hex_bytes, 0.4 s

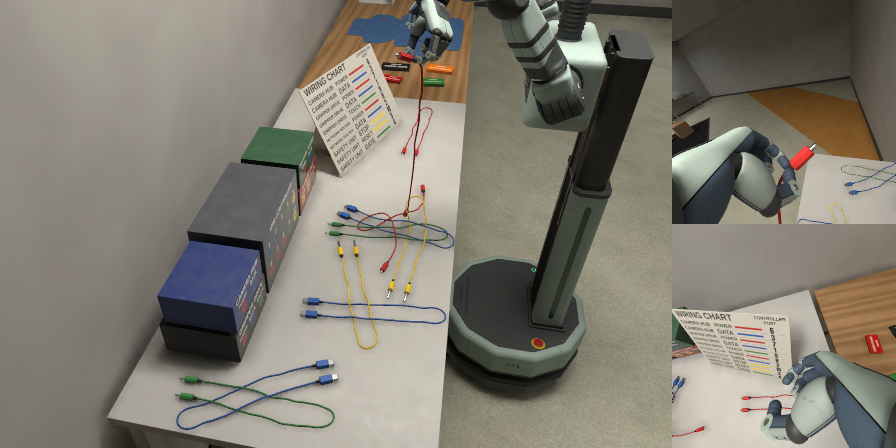R 260 719 1853, -8 53 -84, -56 68 48, 14, tips 14 20 91, 14 58 92, 5 37 62, -8 34 56. L 139 455 993, -46 85 -27, -50 1 87, 0, tips 14 -30 91, 16 -43 92, 5 -37 53, -8 -36 47. Base. Camera 1867, -1 65 76, 100 1 0

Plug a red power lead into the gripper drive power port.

800800800800800800D2B80080080080080080080080080080080080083E7EA7AB800800800FE88067E57ED80681A7E78008008008008007F2800800800
